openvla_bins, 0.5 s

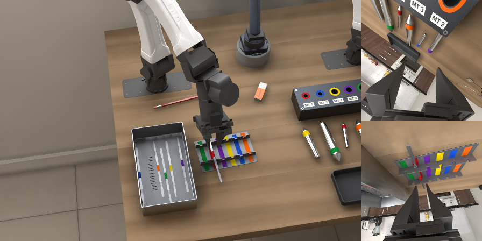R 85 62 1576, 15 93 34, 98 -19 10, 22. L 586 -58 1568, -17 96 21, 89 5 46, 75. Camera 1363, -3 -59 -81

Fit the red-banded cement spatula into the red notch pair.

126 92 107 124 131 126 74 128 128 128 128 128 128 255
